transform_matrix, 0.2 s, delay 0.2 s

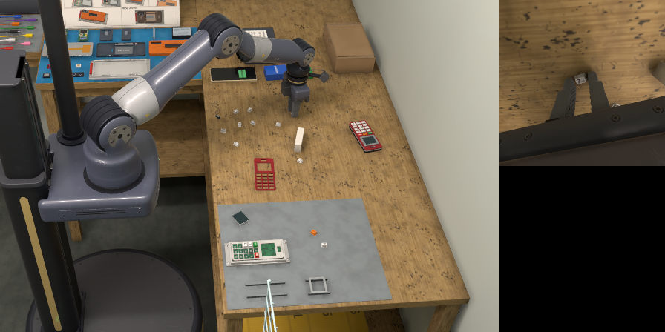R 604 327 15, -1 0 -100, 22 -98 -1, 20. Base. Camera 223 -1339 1410, 11 71 -70, 99 -11 4
matrix: 0.976 0.218 -0.009 0.604 0.218 -0.976 0.004 0.327 -0.008 -0.006 -1.000 0.015; gripper: 0.020
base: 0.000 0.000 0.000

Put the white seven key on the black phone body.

gripper: 0.009
